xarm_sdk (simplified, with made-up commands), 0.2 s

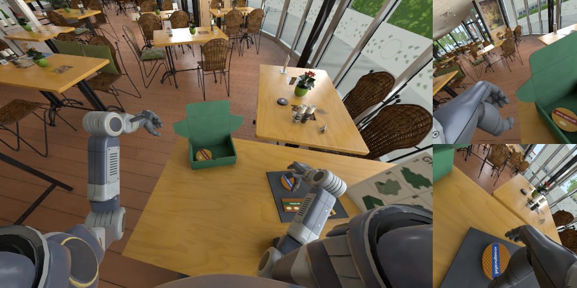R 390 -378 55, 0 0 -100, 97 -24 0, 96, tips 15 -12 123, 21 105 125, 3 106 126, -12 107 122, -28 104 102. L 553 222 248, 16 -27 -95, -99 -7 -15, 28, tips 15 -25 124, 21 -68 125, 4 -69 125, -13 -69 121, -28 -71 109. Base. Head -3 52. Camera 109 -3 696, 62 -3 -78, -5 -100 0
right.set_servo_cartesian([389.6, -377.8, 55.1, 180.0, 0.0, 75.9])
right.set_gripper_position(850)
right.move_thumb(15.2, -12.2, 122.8)
right.move_index(20.8, 104.5, 124.6)
right.move_middle(3.4, 106.2, 125.8)
right.move_ring(-12.4, 106.9, 121.8)
right.move_little(-27.7, 104.4, 102.2)
left.set_servo_cartesian([553.4, 221.9, 248.0, -171.3, -16.0, -88.6])
left.set_gripper_position(250)
left.move_thumb(14.7, -25.3, 124.4)
left.move_index(21.5, -68.5, 125.0)
left.move_middle(3.8, -68.8, 125.2)
left.move_ring(-12.6, -69.3, 121.4)
left.move_little(-27.7, -71.0, 109.0)
base.move(0.0, 0.0, 0.0)
head.move(-2.9, 51.6)

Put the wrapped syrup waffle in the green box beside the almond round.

right.set_servo_cartesian([388.5, -379.7, 34.3, 180.0, 0.0, 75.3])
right.move_thumb(15.0, -11.5, 123.2)
right.move_index(20.8, 106.2, 124.4)
right.move_middle(3.5, 106.4, 125.8)
right.move_little(-27.6, 104.4, 102.7)
left.set_servo_cartesian([553.2, 221.5, 248.0, -171.3, -15.9, -88.6])
left.set_gripper_position(252)
left.move_thumb(14.5, -25.9, 124.4)
left.move_index(21.5, -68.4, 124.9)
left.move_middle(3.9, -68.9, 125.1)
left.move_little(-27.7, -71.2, 109.0)
base.move(0.0, -0.1, 0.0)
head.move(-2.8, 51.5)
